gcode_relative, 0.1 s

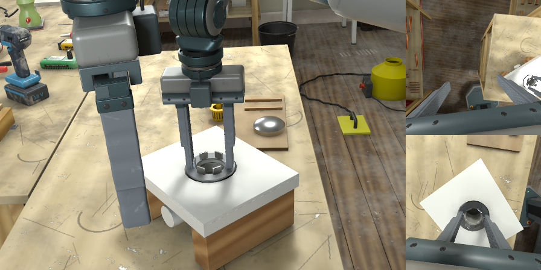R 583 -258 129, 0 0 -100, -96 29 0, 57. L 710 53 331, 0 0 -100, 0 -100 0, 128. Base. Camera 695 496 613, -12 -86 -50, -98 18 -8

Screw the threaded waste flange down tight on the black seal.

T1 G91 G1 X0.0 Y0.0 Z0.0 A0.0 B0.0 C0.0 S67.4
